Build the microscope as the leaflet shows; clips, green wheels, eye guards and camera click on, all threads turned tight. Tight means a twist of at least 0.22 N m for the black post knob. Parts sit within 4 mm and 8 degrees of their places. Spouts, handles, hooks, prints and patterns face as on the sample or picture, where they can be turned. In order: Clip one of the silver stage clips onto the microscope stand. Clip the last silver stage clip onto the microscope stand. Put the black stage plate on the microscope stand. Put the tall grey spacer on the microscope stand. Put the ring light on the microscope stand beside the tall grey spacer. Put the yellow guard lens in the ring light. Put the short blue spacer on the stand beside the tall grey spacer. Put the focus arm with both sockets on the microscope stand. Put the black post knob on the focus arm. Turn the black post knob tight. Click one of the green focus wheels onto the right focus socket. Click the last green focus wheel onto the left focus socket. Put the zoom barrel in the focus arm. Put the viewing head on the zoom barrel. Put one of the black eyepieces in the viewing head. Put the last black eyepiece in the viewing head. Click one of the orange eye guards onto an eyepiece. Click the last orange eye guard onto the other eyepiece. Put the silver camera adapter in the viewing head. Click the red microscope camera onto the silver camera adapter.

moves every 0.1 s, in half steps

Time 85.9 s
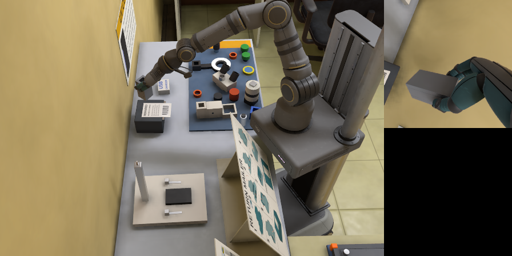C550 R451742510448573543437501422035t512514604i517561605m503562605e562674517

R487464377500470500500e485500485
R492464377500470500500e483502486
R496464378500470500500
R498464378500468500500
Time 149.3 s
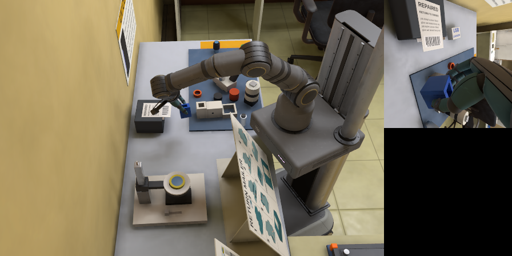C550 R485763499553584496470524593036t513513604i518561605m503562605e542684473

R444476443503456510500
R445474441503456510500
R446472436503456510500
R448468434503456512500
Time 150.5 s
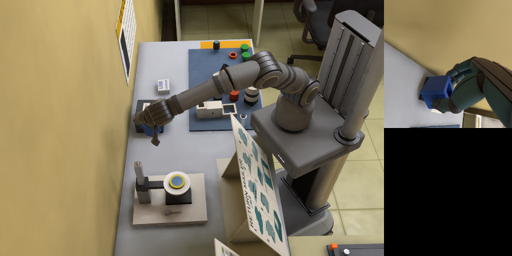C550 R459744460520591537408504540036t513513604i518561605m503562605e547685462

R473448408506458515500
R477446407506458515500
R481444406507458517500
R487444404507458517500
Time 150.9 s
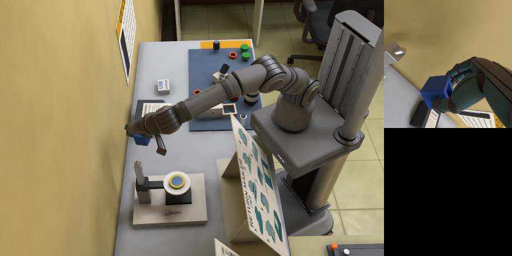C550 R455734443500590543401493515036t513513604i518561605m503562605e549685459

R491450405507460517500
R495462410507462517500
R498486421506468515500
R501510437506474513500
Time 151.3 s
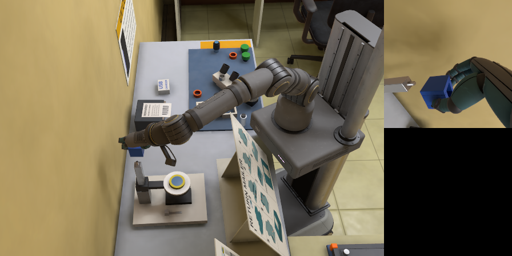C550 R453728427482587545402484492036t513513604i518561605m503562605e552686455

R502526462502484508500
R501528483
R499518496
hold
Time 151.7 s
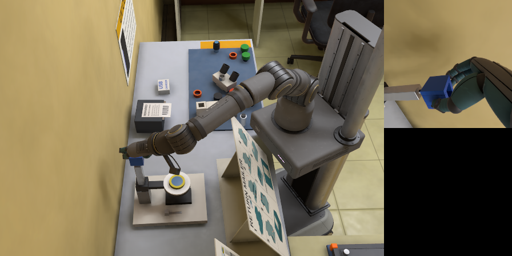C550 R453732424477586545403481487036t513513604i518561605m503562605e553686453

R499502502
hold
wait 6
R499500502
R499504504497498503500
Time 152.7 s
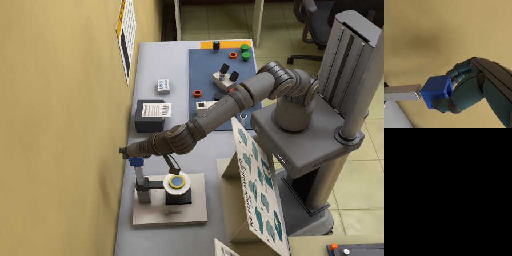C550 R453733424477586545403481487036t513513604i518561605m503562605e553686453

R502508506495498506500
R502510506493500506500
R502510506493500506500
R499512504493500506500
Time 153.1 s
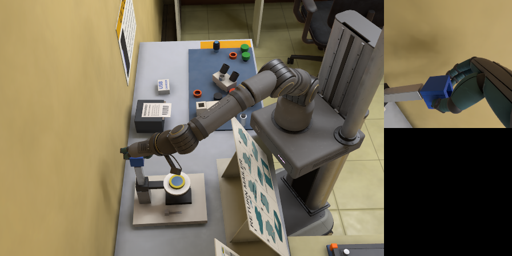C550 R453734424475587542403478487036t513513604i518561605m503562605e555685454

R502510506493500506500
R502510506493500506500
R502510506495500506500
R501512502
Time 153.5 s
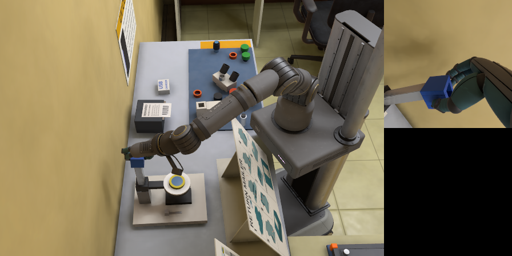C550 R454736425471588539404474488036t513513604i518561605m503562605e557684454

R498508501
R493504498
R492502494502500499500t501522496i498487497m501493498
R492502494507500494500
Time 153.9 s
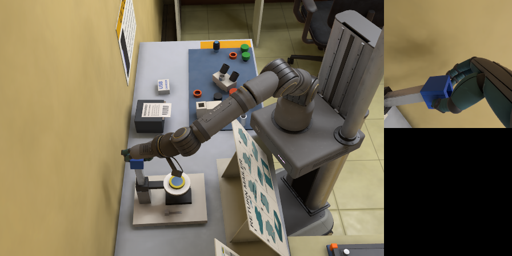C550 R453738424470587539405473488036t513513604i518561605m503562605e556685453

R492502494512500490500
R493504496513500488500
R495506497511500488500
R498508501
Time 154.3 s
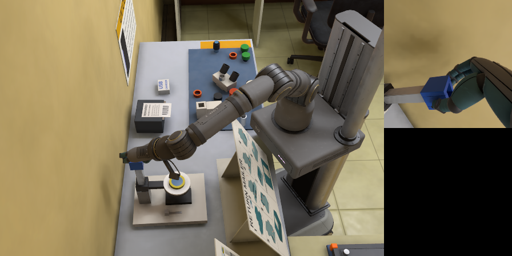C550 R452738423476586545403480486036t512513605i517561605m503561605e553688452

R499510504
R501512504
R501510504
hold
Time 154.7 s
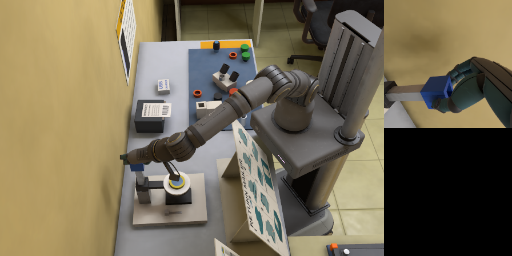C550 R453740424477586546403482486036t513513605i517561605m503561605e552689452

hold
hold
R498520501502500499500
R498540501
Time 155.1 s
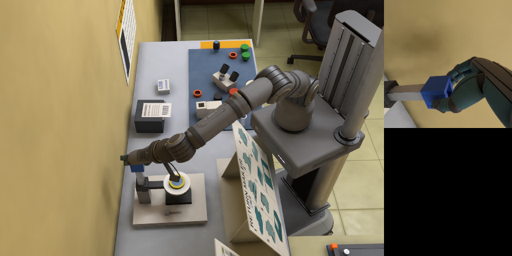C550 R453743424477586546403482486036t513513605i517561605m503561605e552689452

R498560501
R499566502502500499500
R499566502
R498562501501500498500
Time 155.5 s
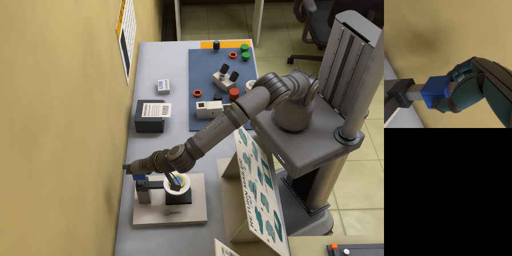C550 R453753424478585547403482486036t513513605i517561605m503561605e551693449

R498550501
R499540502502500499500
R501528502
R501522502
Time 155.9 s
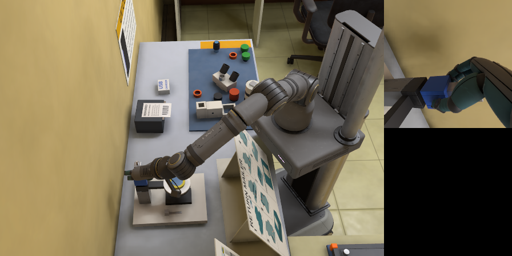C550 R453761424478585548403483486036t513513605i517561605m503561605e550696447

R499514502
R499510502
hold
hold
Rt500523495
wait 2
R499502502499500498500t500512498i500493499m500497499
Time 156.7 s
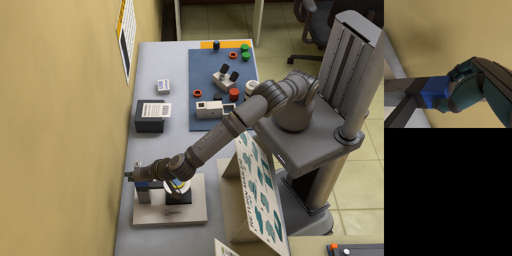C550 R453763424478585548403483486036t512513605i517561605m503561605e550697446

Rt501500500i500499500m500499500
Rt500499500i500501500m500501500
Rt500499500i500502500m500502500
Rt500499500i500502500m500503500
Rt500498500i500503500m500503500
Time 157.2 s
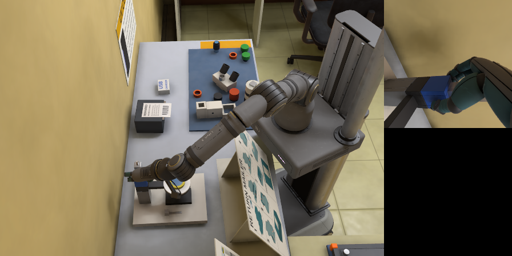C550 R453763424479585548402484486040t513511605i517563605m503563605e550697446

Rt500494500i500508500m500507500
Rt500495500i501507500
R500500500t500498500m500505500
Ri501502500
